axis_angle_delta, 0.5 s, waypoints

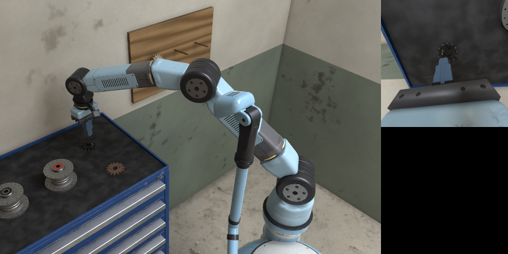R 338 784 67, 0 0 -100, -80 60 0, 0. Camera -846 374 1011, 80 1 -60, 4 -100 4

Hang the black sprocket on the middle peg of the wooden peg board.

position: -1.0 0.3 -0.5; rotation: -0.02 0.04 -1.00 1.0; gripper: 4.8
